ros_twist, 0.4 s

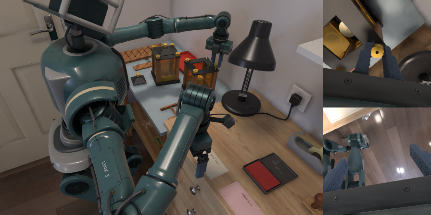R 269 -349 1033, 0 -1 -100, 0 -100 1, 110. L 610 155 975, 0 -1 -100, 64 -76 1, 21. Base. Camera 64 -730 1597, 22 71 -67, 95 -30 0

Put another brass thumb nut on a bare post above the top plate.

right_twist: {linear: {x: 0.000, y: 0.000, z: 0.000}, angular: {x: 0.00, y: 0.00, z: 0.00}}
right_gripper: {position: 0.110}
left_twist: {linear: {x: -0.001, y: 0.002, z: -0.018}, angular: {x: 0.00, y: 0.00, z: 0.00}}
left_gripper: {position: 0.015}
cmd_vel: {linear: {x: 0.000, y: 0.000}, angular: {z: 0.000}}
